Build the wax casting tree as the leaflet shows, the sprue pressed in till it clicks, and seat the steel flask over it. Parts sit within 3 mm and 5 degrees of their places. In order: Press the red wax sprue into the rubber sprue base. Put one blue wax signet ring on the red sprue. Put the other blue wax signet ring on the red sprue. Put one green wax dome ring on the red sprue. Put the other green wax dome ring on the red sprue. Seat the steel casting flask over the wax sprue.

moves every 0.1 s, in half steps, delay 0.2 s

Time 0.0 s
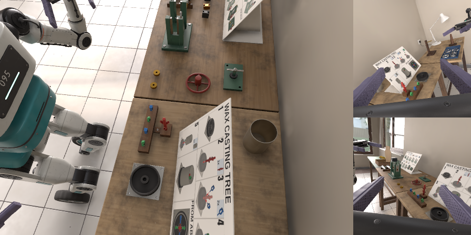C562 R396627273564507577576507436128e333691245 L415616400540507408409520462128e380685452

hold
B505500494
B517500480
B532499462
B544498449
R501502498 L504500497 B550497443
B548498445
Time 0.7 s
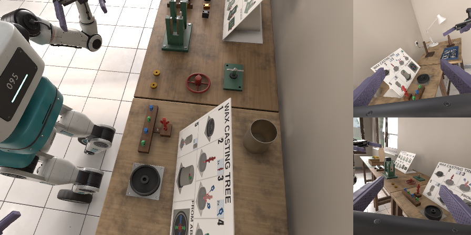C562 R399627268570507571571507429128e333691244 L429616393532507406407520470128e394685449

L501500498 B539498455
B525499471
R497498501 B509500488
R499498502 L496498505
hold
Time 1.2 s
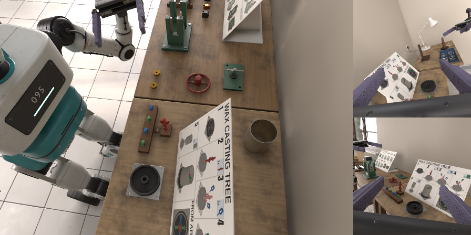C562 R406627255581507558558507419128e337691243 L457616373516507402403519486128e434685433

hold
L501502498
hold
hold
L503500499500500500460
L515498492501496503460
